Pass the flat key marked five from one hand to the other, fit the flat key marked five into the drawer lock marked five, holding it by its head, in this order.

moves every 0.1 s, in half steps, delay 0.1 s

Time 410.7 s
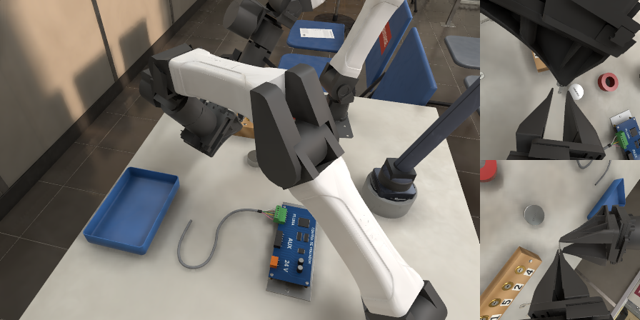C544 R500609398452583471444445437001 L500612398539580546576500435024

R516476556505534481500 L493502465
R521476576509552473500 L500496444
R526480590511566466500 L513490427
R528486598514572464500 L527482412502500501500
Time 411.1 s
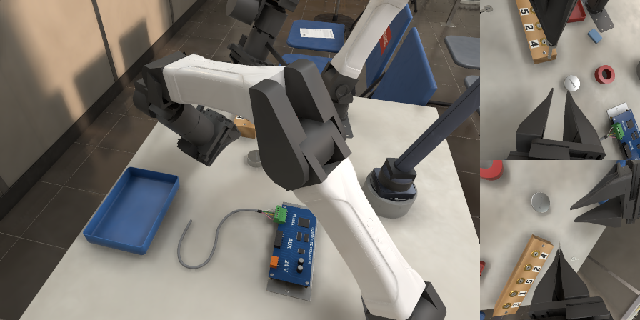C544 R504605411460591489421459455001 L500612388539580545576499435024

R527494602516574465500 L540478405
R525504602518576463500 L546476398
R524514595518574463500 L546476398
R523526585516566469500 L540480411
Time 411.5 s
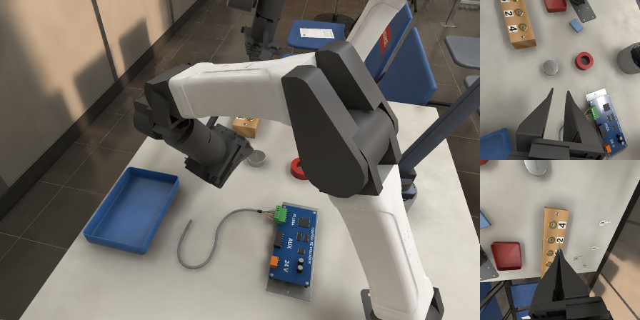C544 R509605429482598513402483494001 L507608370540580545576499435024

R520536572515556475500 L534484428
R513536551511538482500 L524488450
R508532531507524487500 L516492471
R504520516 L508496486
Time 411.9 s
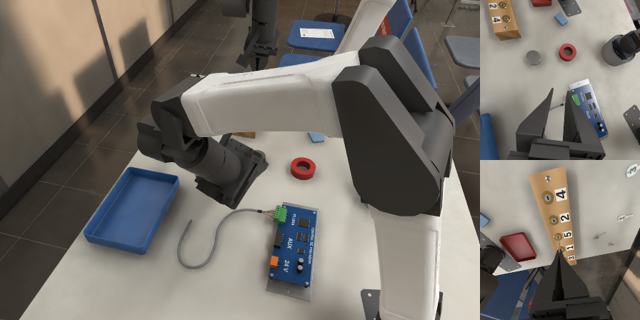C544 R511611439500597522402495521001 L512606359539580546576500435024

L503498495
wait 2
R499504504
R501508504500500500500
R500514506501498498500
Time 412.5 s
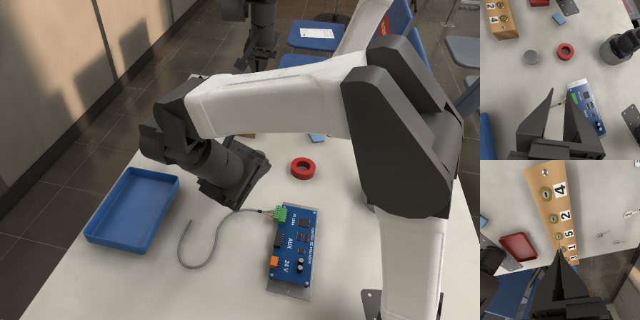C544 R512613440501597523403496522001 L513605359539580546576500435024

R500516506499496498500
R501518504499496498500
R501518502
R501516502
